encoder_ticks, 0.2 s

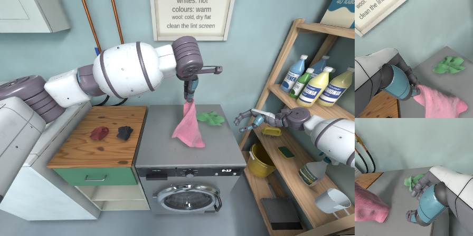R joints 61 66 -58 86 127 -39 -2, 725 -351 986, -9 76 -64, 99 11 -1, 40, tips 21 28 153, 30 88 154, 5 88 154. L joints 100 27 -77 108 48 -90 74, 713 -56 1182, 9 -1 -100, -99 5 -9, 0, tips 22 -44 154, 30 -61 154, 6 -61 153. Torso joints 530. Base. Head 0 40. Camera 161 0 1515, 76 0 -64, 0 -100 0
2745,2801,1385,3028,3491,1604,2025,40,21,28,153,30,88,154,5,88,154,3185,2351,1168,3281,2592,1020,2887,0,22,-44,154,30,-61,154,6,-61,153,530,0,0,2048,2048,2504

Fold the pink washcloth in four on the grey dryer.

2746,2806,1381,3042,3482,1620,2042,40,21,28,153,30,88,154,6,88,154,3188,2346,1169,3280,2587,988,2921,0,25,-75,142,28,-42,146,7,-55,150,530,0,0,2048,2048,2504
